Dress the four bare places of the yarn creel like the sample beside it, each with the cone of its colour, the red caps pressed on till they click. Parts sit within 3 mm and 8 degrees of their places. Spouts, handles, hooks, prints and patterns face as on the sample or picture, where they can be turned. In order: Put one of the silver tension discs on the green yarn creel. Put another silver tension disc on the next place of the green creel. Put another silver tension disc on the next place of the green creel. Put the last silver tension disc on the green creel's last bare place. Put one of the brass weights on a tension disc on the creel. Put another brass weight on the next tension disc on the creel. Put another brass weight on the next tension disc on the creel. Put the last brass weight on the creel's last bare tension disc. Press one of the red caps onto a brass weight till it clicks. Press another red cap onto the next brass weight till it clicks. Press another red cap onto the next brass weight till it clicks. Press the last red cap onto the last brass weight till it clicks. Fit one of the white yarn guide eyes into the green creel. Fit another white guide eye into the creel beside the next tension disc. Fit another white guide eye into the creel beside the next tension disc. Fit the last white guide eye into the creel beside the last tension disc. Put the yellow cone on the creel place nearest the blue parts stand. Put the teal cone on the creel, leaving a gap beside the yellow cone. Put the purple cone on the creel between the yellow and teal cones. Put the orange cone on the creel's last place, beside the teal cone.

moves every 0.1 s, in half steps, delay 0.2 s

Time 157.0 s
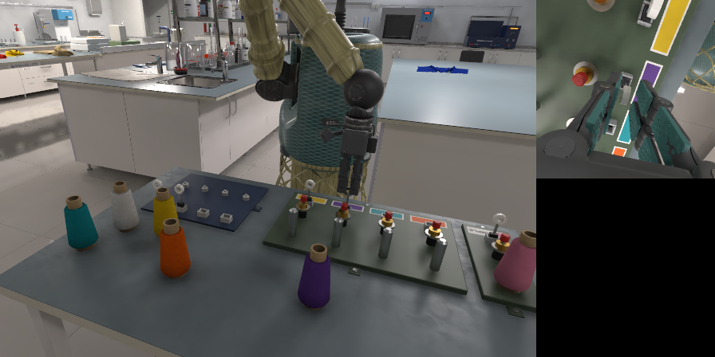C525 R553589437500600500533500594022e481452494

R422458498
R405478500
R397494500
R395502498
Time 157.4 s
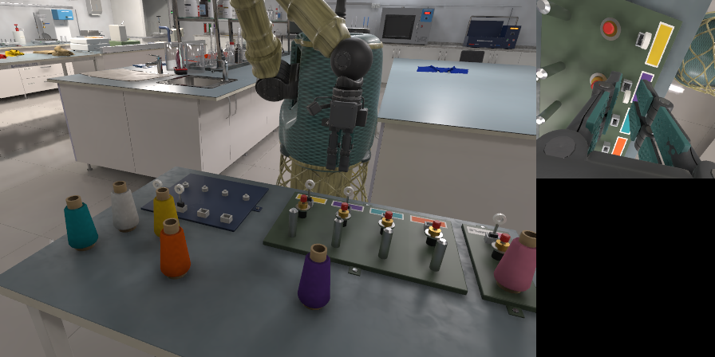C525 R542575436500600500533500594022e469448503

R397506498
R397506500
R395506500
R395504500
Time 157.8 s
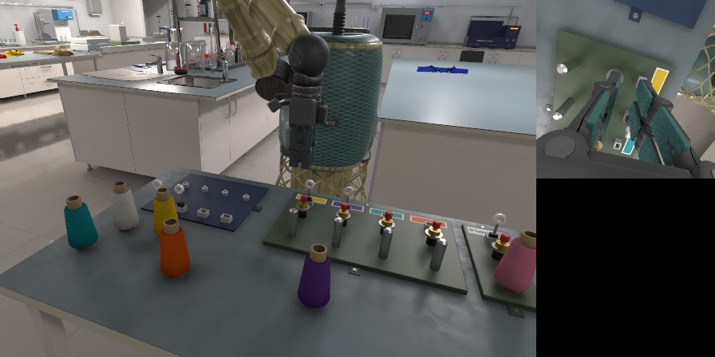C525 R520574436500600500533500594022e452450511

R397504498e432524538
R397504498
R395506498
R397504498
